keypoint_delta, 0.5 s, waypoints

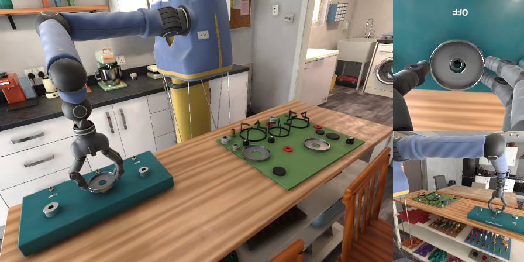R -365 476 592, -1 100 1, 84 0 54, 86, tips 0 -57 177, 15 52 178, -15 51 178. Base. Camera 584, -3 47 88, 100 7 0

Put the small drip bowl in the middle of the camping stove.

R500511498513500508488500492t500512499i500490499m500488499
